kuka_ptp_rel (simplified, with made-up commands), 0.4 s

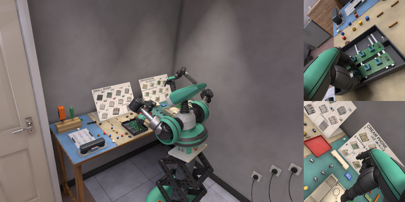R joints 120 77 -67 107 -87 94 -158, 468 -333 290, 0 -1 -100, 99 17 0, 72, tips 15 -12 123, 15 106 124, 6 44 74, -10 40 67, -22 39 60. L joints 125 10 -117 98 100 -103 165, 460 68 31, 2 4 -100, -6 -100 -4, 6, tips 16 -32 123, 17 -61 126, 7 -45 62, -10 -43 56, -22 -41 51. Torso joints 190. Base. Camera -603 1192 1065, 57 -68 -45, -73 -67 8

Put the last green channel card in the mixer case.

R: PTP_REL {A1 0.04, A2 0.02, A3 0.04, A4 0.13, A5 0.02, A6 0.05, A7 0.10}
R: GRIP(71.9)
L: PTP_REL {A1 7.02, A2 4.22, A3 0.77, A4 4.61, A5 0.88, A6 -0.74, A7 -6.81}
L: GRIP(8.3)
L: SET_thumb({thumb_x 0.0, thumb_y 1.0, thumb_z 0.4})
L: SET_index({index_x -1.0, index_y -1.4, index_z -0.2})
L: SET_middle({middle_x 0.0, middle_y 0.7, middle_z 6.8})
L: SET_ring({ring_x 0.1, ring_y 1.8, ring_z 3.2})
L: SET_little({little_x -0.8, little_y 0.8, little_z 3.0})
